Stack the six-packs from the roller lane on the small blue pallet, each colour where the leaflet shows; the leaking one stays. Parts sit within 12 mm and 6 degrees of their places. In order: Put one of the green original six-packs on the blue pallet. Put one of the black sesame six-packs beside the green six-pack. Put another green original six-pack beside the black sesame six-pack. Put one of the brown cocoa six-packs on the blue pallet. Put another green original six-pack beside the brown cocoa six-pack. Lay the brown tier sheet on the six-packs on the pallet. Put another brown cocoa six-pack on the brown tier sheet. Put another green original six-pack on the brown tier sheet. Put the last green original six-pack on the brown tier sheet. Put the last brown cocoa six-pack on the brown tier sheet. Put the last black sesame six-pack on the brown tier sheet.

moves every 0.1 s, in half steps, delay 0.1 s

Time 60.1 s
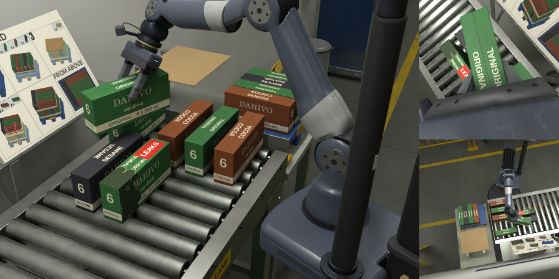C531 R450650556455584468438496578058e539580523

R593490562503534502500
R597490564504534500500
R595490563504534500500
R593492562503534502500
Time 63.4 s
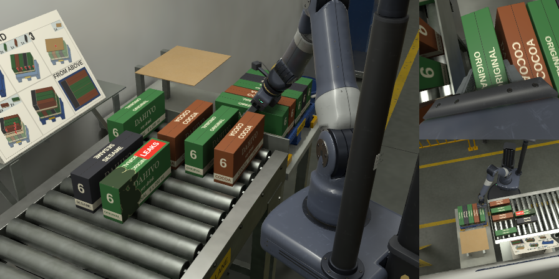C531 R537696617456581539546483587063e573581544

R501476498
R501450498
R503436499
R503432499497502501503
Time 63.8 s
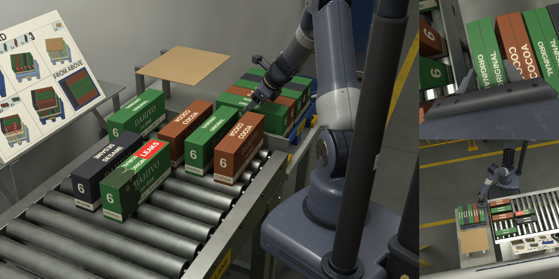C531 R538689617456581539546483587063e573578541

R497422505494506506500
R492420512492510512506
R489430521489516517500
R486444526486520522504
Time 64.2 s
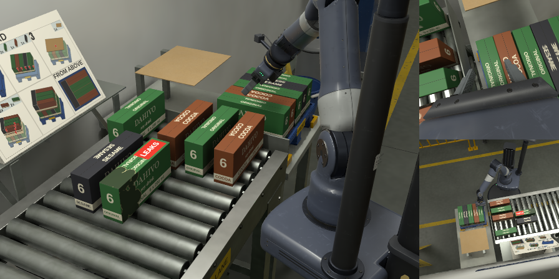C531 R537675619453580538550489586069e575573532

R482456529484520525500
R482464529484522525500
R482474531484522525500
R483482530484522525504
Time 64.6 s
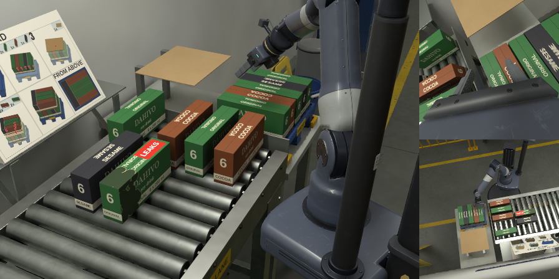C531 R533664625446575537564508576073e576573533

R483488530484522525500
R483494530484520525500
R485498531484522525500
R485500531486522526500
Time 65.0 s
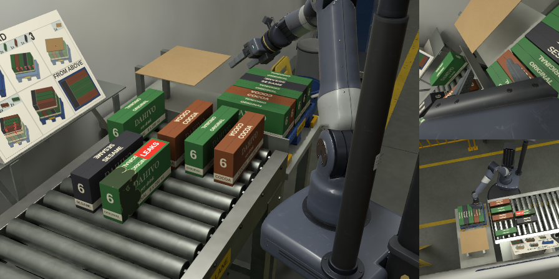C531 R529662633437568537572533561077e576576539

R483500530486522526500
R483502530484522525503
R483504530484522525500
R485504531484522525500
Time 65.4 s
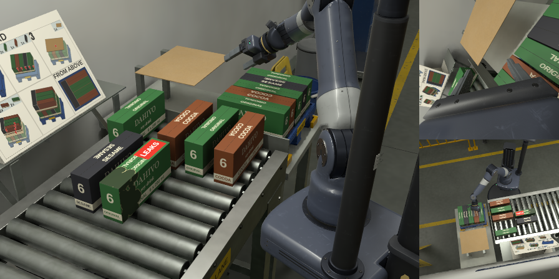C531 R525662640431560541572554543080e575580544

R485506531484522525500
R485508531484522525500
R485506531485522524500
R486506529485522524500
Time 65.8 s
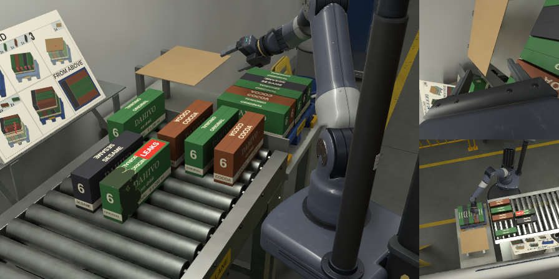C531 R522664647428552545566572523080e574585550

R486508529484522525500
R487510532484522525500
R487512532484522525500
R485510531484524525500
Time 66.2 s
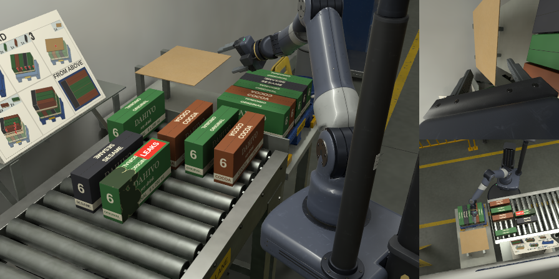C531 R518667654427544552553585503080e573590555

R486510529484522525500
R487510532484522525500
R488512533485522524500
R489510529488522523500
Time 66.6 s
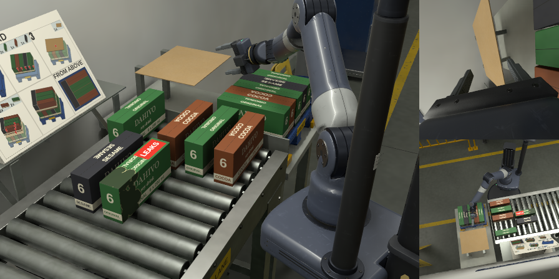C531 R515670661428538559535592484080e570596560

R493506515492514516500
R498500503
R501498498500500500500
hold
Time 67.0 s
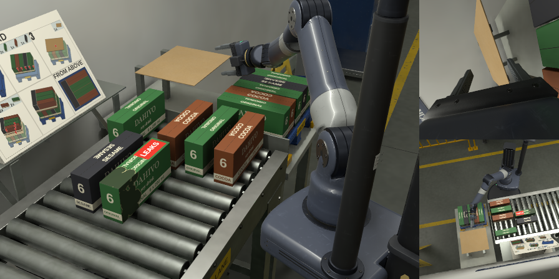C531 R514671665430534563525594476080e568599562

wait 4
R499498497
hold
hold
hold
R484506514
